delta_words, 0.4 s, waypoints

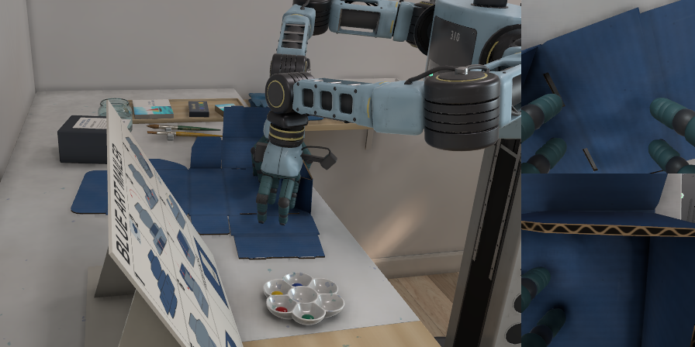R 66 471 1151, -1 100 -1, 99 1 11, 75, tips 18 -50 130, 19 41 131, -19 40 131, -19 -42 130. L 51 461 948, -5 100 0, -22 -1 -98, 61, tips 18 36 122, 19 -41 127, -19 -40 125, -19 39 124. Base. Camera 486, 2 38 92, 100 -5 0

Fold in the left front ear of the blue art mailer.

R right 3 down 12 away 1 tipright 3 close 15t501508501i500499500m500497500r500506501 L left 79 up 13 near 24 tipaway 20 ccw 15 tipright 3 close 25t500490489i500515484m500513486r500487487 B500500500
